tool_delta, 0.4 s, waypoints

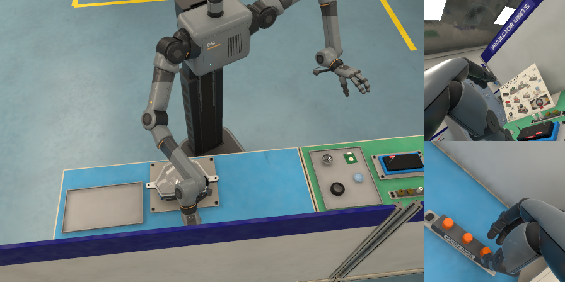R -85 1407 509, 2 100 -3, 17 -3 -98, 24, tips 17 26 124, 25 67 125, 6 67 124, -13 40 67. L 613 1215 1090, 45 62 -64, -36 78 51, 96, tips 17 11 123, 29 -103 125, 6 -105 125, -13 -40 66. Base. Camera 2322, -2 82 57, 100 2 0

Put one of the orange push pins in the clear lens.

R498499522500500501501t500500500i500500500m500500501r500500501 L500500500t500500500i501499500m500500500r500499499 B500500500
